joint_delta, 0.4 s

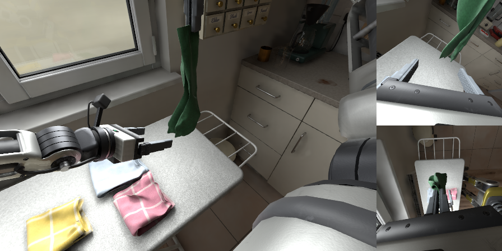R joints 131 53 -102 88 -66 111 -63, 424 -305 1257, 0 0 -100, -98 -17 -1, 4. L joints 99 9 -122 96 -98 -1 -152, 419 -172 1013, 11 -86 -50, -95 -24 21, 98. Torso joints 477. Base. Head -37 43. Camera 106 -50 1355, 58 -44 -68, -60 -80 0

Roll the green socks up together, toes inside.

R500500500501500499501497 L507484492492445510443500 B500500500
